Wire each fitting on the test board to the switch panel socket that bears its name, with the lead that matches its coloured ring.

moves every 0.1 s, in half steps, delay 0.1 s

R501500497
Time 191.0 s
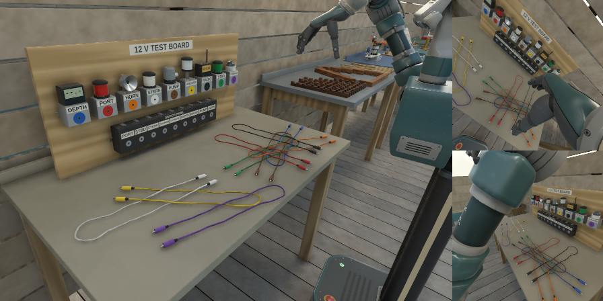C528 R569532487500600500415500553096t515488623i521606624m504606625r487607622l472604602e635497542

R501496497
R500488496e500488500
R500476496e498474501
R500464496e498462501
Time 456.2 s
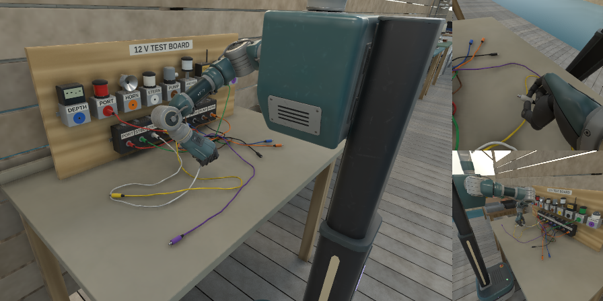C528 R484619467497590544599510487000t517537606i518558608m507545563r490543556l478542551e511537494

R462432543496452518500
R459434548496452518500
R459436548494454518500
R459438548491454517500
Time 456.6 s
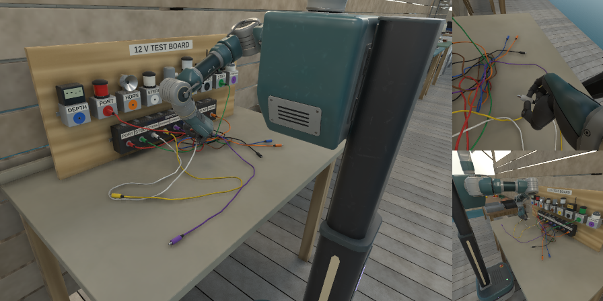C528 R475604476470589535595524520000t517537606i518558608m507545563r489543556l478542551e517523501

R457440549491454517500
R452444553490452516500
R447452555488452514500
R440466560488452514500
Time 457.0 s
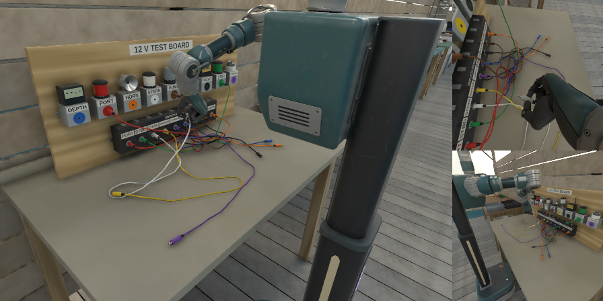C528 R465592485451586514579538548000t517537606i518558608m507545563r489543556l478542551e529513508

R437480560487454513500e540492515
R435492559490466510500
R434502555494480505500
R447508542497490502500
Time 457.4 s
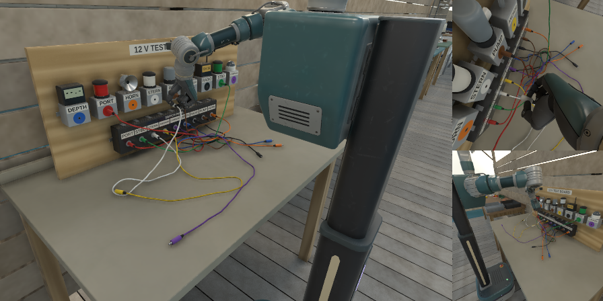C528 R453587496443582492560548564000t517537606i518558608m507545563r489543556l478542551e536511511

R461506528
R483502514
R494500502
hold
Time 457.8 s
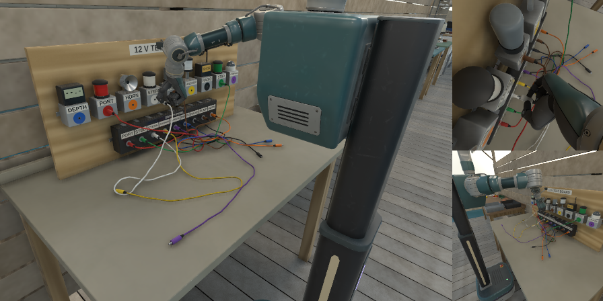C528 R442588505443581486555550567000t517537606i518558608m507545563r489543556l478542551e533513510

hold
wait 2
R502500496
hold
R503500498
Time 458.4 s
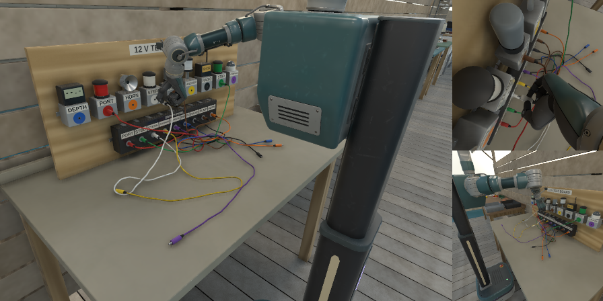C528 R442588505443581486555550567000t517537606i518558608m507545563r489543556l478542551e532514509

hold
hold
R493500498499502498500
R487504500499504498500
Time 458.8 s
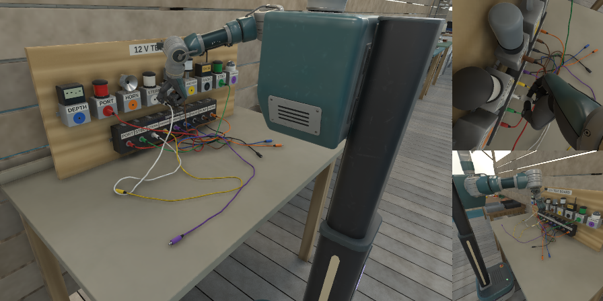C528 R442589505443581486555550567000t517537606i518558608m507545563r489543556l478542551e533514510

R484504502498506497500
R485502504498508497500
R487500503499506498500
R491498505
